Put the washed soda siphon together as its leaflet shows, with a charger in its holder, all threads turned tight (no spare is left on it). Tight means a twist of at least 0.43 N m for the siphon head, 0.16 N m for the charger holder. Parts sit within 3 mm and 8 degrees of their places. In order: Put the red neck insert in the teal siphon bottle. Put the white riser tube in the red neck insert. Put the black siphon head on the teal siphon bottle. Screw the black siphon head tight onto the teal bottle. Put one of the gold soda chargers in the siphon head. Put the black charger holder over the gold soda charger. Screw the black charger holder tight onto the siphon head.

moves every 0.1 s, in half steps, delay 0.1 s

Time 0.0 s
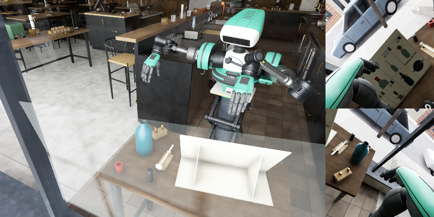C531 R486620549500600500448499415096t515488623i521606624m504606625r487607622l472604602e510599650 L581613457500600499552501585096t515512623i521394624m504394625r487393622l472396602e669607485

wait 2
Li501500500r500511501l500502501
Li502500500m501500500r500542494l502524507
Li502500500m502500500r502564467l506554496
Lr503552448l507561468
Lr502522455l504538454
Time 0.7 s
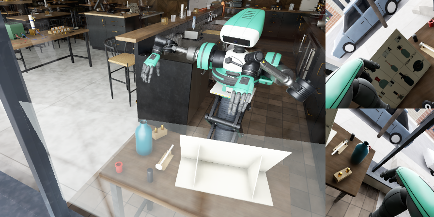C531 R486620549500600500448499415096t515488623i521606624m504606625r487607622l472604602e510599650 L581613457500600499552501585096t515512623i523395624m505394625r488449603l476437606e669607485

Lr501503476l502512463
Ll500500486
Lr500501497l501500498
Lr500500498l501500498
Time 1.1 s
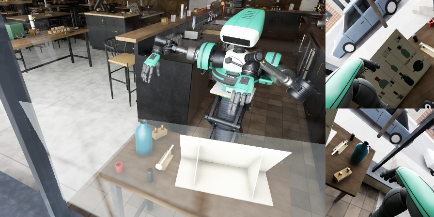C531 R486620549500600500448499415096t515488623i521606624m504606625r487607622l472604602e510599650 L581613457500600499552501585096t515512623i523394624m506394625r490460567l479461563e669607485

Ri501500500r500489501l500498501 Ll500499497
Ri502500500m501500500r500458494l502476507
Rm502500500r502436467l506446496 Ll500500499
Rm502500500r503449447l507439468
Ri501500500r502476456l505460455
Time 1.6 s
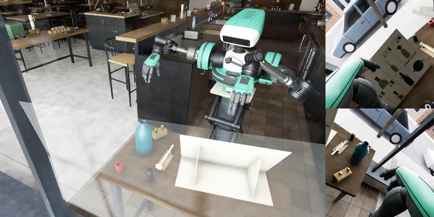C531 R486620549500600500448499415096t515488623i523605624m505606625r488550603l476563606e510599650 L581613457500600499552501585096t515512623i523394624m506394625r490460566l478461560e669607485

Rl501489465
Rl500501483
Rr500500498l500501494
R494482504r500501496l501500497
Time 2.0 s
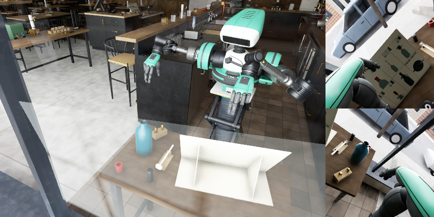C531 R486620549500600500448499415096t515488623i524605624m506606625r490539570l478539562e510599650 L581613457500600499552501585096t515512623i523394624m506394625r490460566l479461560e669607485

R486454509
R461442523r500500498
R431458544r500500499
R420484552
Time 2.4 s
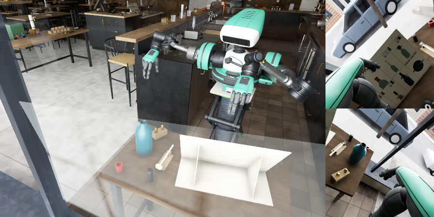C531 R481612552499600500448499415096t515488623i524605624m506606625r490540567l479539560e510596650 L581613457500600499552501585096t515512623i523394624m506394625r490460566l479461560e669607485

R429506543
R458512525
R484508509
R499500502
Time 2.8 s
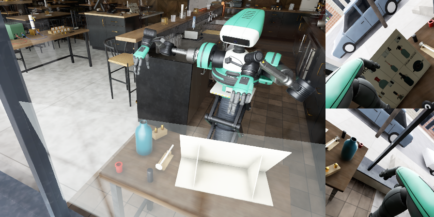C531 R469612559500600499448499415096t515488623i524605624m506606625r490540566l479539560e508606648 L581614457500600499552501585096t515512623i523394624m506394625r490460566l479461560e669607485

hold
hold
hold
B503497499
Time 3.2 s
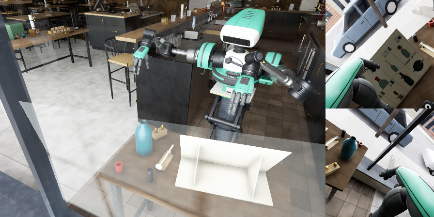C531 R469612559500600500448500415096t515488623i524605624m506606625r490540566l479539560e508606648 L581613457500600499552501585096t515512623i523394624m506394625r490460566l479461560e669607485

B509492497
B515486494
B520482492
L492502499 B526477490
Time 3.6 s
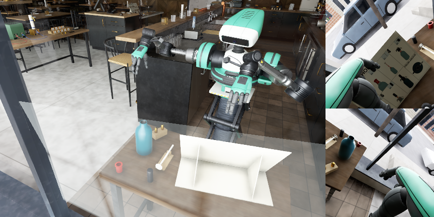C531 R464612560499600500447499416096t515488623i524605624m506606625r490540566l479539560e502606648 L575613456499600499553501585096t515512623i523394624m506394625r490460566l479461560e661607483

B531472488
B535468486
B538465485
B541462484
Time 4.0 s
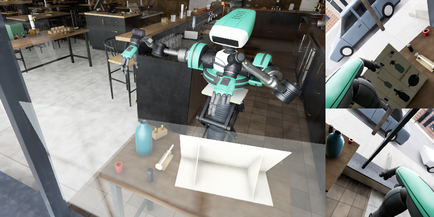C531 R446612560500600500444499417096t515488623i524605624m506606625r490540566l479539560e487606647 L554613453499600499556501583096t515512623i523394624m506394625r490460566l479461560e639607477

B542460483
B543460483
B543460483
B542461483
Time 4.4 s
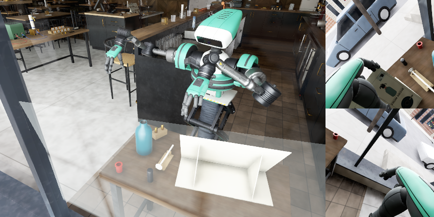C531 R422612563500600500440500420096t515488623i524605624m506606625r490540566l479539560e467606648 L524613451500600499560501580096t515512623i523394624m506394625r490460566l479461560e611607470

B540463484
B538465485
B535468487
B530472488
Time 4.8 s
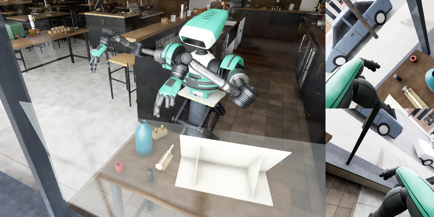C531 R400613566500600500436500423096t515488623i524605624m506606625r490540566l479539560e449606649 L497614450500600499563501577096t515512623i523394624m506394625r490460566l479461560e585607466

B525478490
B520482492
B514488495
B508493497
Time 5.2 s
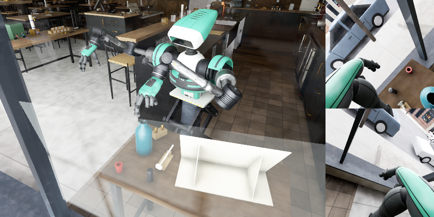C531 R387613568500600500435500424096t515488623i524605624m506606625r490540566l479539560e439606650 L481614450500600499565501576096t515512623i523394624m506394625r490460566l479461560e571607463

hold
hold
hold
hold
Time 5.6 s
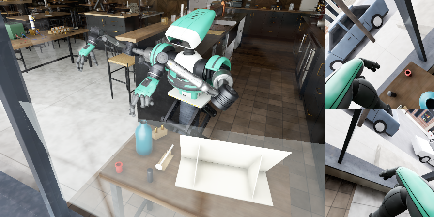C531 R386612569500600500434500425096t515488623i524605624m506606625r490540566l479539560e439606650 L479613450500600499566501575096t515512623i523394624m506394625r490460566l479461560e570607463

hold
L481530493500498500500t500497501i501506501m500503500
L465562484500496500500t500492501i501511501m500508500
L449598478500494500500t500488501i500514501m500512500
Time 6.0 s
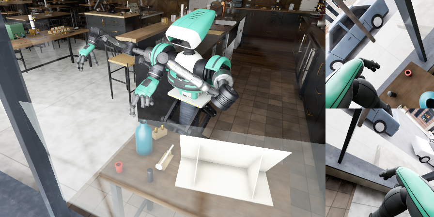C531 R385612569500600500434500425096t515488623i524605624m506606625r490540566l479539560e439606650 L477617449500600499565501576096t515511623i524398625m506395625r490460566l479461560e568609463

L439614474500490500500t500489500i500512500m500512500
L435626475500490500500t500489500i500511500m500512500
L437626473498488499500t500487500i500511500m500512500e459540516
L439628474497488501500t500488500i500505500m500512500e458538520
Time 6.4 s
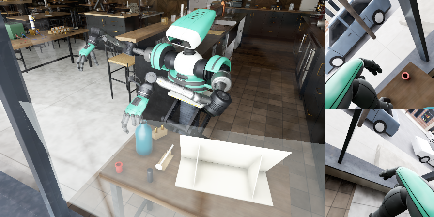C531 R385612569500600500434500425096t515488623i524605624m506606625r490540566l479539560e439606650 L465639444500600500560500580069t515496624i524414625m506411625r490460566l479461560e561618466

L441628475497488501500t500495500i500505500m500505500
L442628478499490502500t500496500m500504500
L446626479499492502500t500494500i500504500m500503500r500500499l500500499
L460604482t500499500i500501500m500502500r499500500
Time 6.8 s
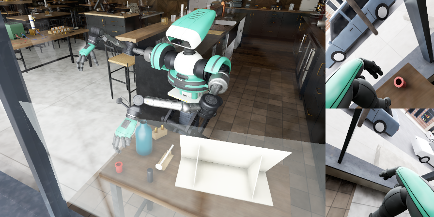C531 R385612569500600500434500425096t515488623i524605624m506606625r490540566l479539560e439606650 L453665439500600500554499584053t515487624i524421626m506419625r490460566l479461560e550626472

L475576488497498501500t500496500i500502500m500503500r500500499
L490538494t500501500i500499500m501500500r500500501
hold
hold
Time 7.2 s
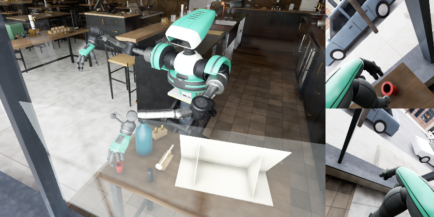C531 R385612569500600500434500425096t515488623i524605624m506606625r490540566l479539560e439606650 L448678436500600500553500585048t515484624i524422626m506422625r490460566l478461559e546629476

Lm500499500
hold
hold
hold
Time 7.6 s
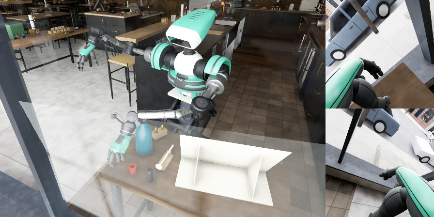C531 R385612569500600500434500425096t515488623i524605624m506606625r490540566l479539560e439606650 L448678436500600499553501585050t515485624i524421626m507421625r490460566l478461559e546629475

L523478496
L549460491e554488467
L584464483e588492457
L601488483e601502460
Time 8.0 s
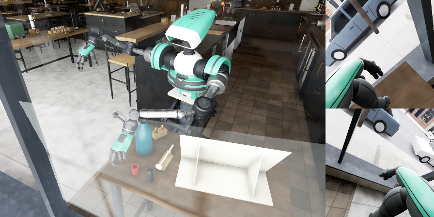C531 R385613569500600500434500425096t515488623i524605624m506606625r490540566l479539560e439606650 L454673436500600499553501585050t515485624i524421626m507421625r490460566l478461559e555628470

L583520485
L546538492
L513532499
hold
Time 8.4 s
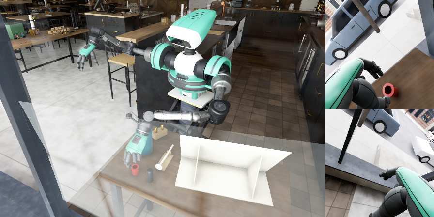C531 R386612569500600500434500425096t515488623i524605624m506606625r490540566l479539560e439606650 L468677433499600499553501585050t515485624i524421626m507421625r490460566l478461559e566631468

L500502500
hold
hold
hold
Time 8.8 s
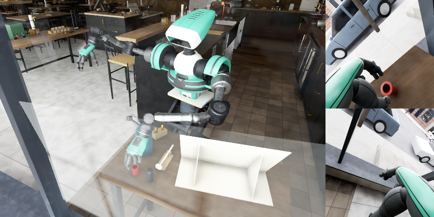C531 R385612569500600500434500425096t515488623i524605624m506606625r490540566l479539560e439606650 L468678433500600499553501585050t515485624i524421626m507421625r490460566l478461559e566631468

L503510499
L503524499499498502500
L503534499
L502534501
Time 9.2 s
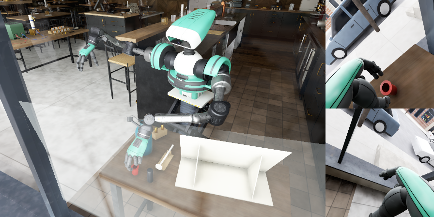C531 R385612569500600500434500425096t515488623i524605624m506606625r490540566l479539560e439606650 L468681433499600499552501585050t515485624i524421626m507421625r490460566l478461559e567633468

L500528500
L500518500t500497500i500503500m500503500
L500510500t500492500i500509500m500509500
Lt500488500i500512500m500512500
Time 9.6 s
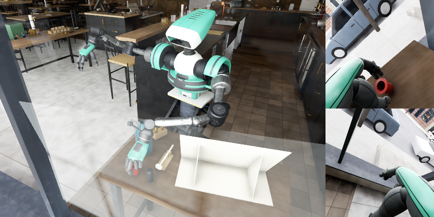C531 R385612569500600500434500425096t515488623i524605624m506606625r490540566l479539560e439606650 L468686433499600499552501585047t515484624i524422626m507422625r490460566l478461559e567634469

Lt500489500i500513500m500512500
Lt500490500i500506500
Lt500497500i500506500m500505500
Lt500499499i500503499m500501499r500500499
